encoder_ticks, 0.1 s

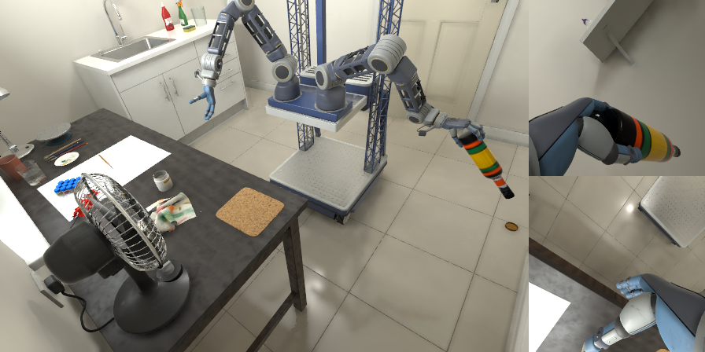R joints 67 25 61 120 142 -20 34, 698 -259 892, 91 -14 -38, -34 24 -91, 81, tips 13 -10 103, 18 89 104, 3 89 105, -11 89 102. L joints 62 58 -36 118 -1 -70 31, 219 744 749, 5 69 -72, -3 -72 -69, 56, tips 13 -6 105, 18 -74 106, 3 -75 105, -11 -72 102. Torso joints 378. Camera 1367 811 1457, -53 -56 -64, -64 76 -14
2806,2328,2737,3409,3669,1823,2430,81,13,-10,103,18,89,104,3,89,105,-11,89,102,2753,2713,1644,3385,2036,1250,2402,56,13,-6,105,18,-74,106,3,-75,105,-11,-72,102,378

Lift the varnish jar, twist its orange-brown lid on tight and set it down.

2805,2328,2736,3409,3669,1824,2431,81,13,-9,103,18,89,104,3,89,105,-11,89,102,2804,2767,1647,3328,2067,1256,2409,41,15,-48,94,17,-53,105,4,-57,102,-10,-68,102,378
